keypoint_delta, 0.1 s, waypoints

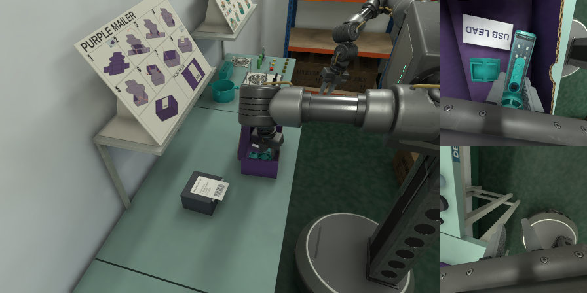R 456 766 1174, -23 97 4, 97 22 12, 30. L 146 801 806, 11 99 9, 87 -5 -49, 29. Base. Camera 841, -4 68 73, 100 5 0

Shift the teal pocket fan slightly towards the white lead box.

R500500499500499501500499501 L506499504487502515491498501 B500500500
